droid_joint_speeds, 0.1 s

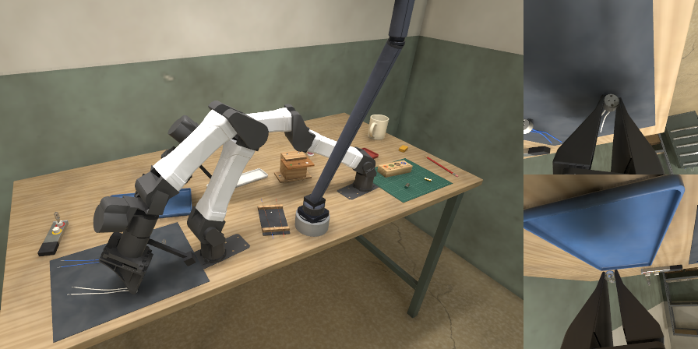R joints 68 64 29 40 98 1, 328 295 64, 40 61 -68, -87 48 -9, 11. L joints -90 -29 152 30 85 -36, 48 510 16, 9 46 -88, -81 55 20, 16. Camera -570 601 660, 70 -50 -51, -58 -82 2

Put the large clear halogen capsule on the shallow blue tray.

[0.00, -0.05, 0.30, -0.19, -0.02, 0.01, 0.88, 0.00, 0.00, 0.00, 0.00, 0.00, 0.00, 0.85]
